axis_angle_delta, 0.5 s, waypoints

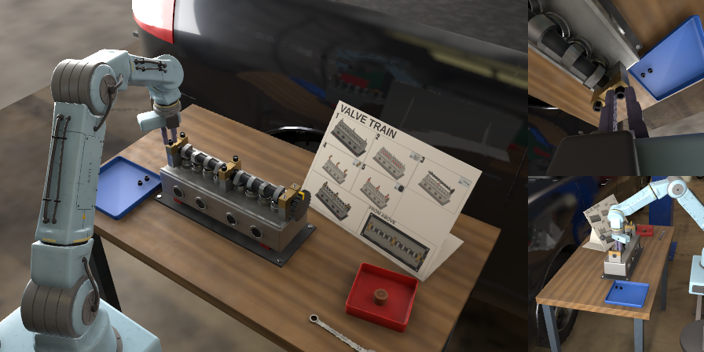R 582 199 195, 1 0 -100, -86 52 -1, 12. Base. Camera -224 -666 1030, 63 44 -64, 57 -82 0

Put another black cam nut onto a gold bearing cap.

position: -0.4 -0.2 -0.2; rotation: 0.00 0.00 -1.00 42.0; gripper: 0.0
base: 0.0 0.0 0.0
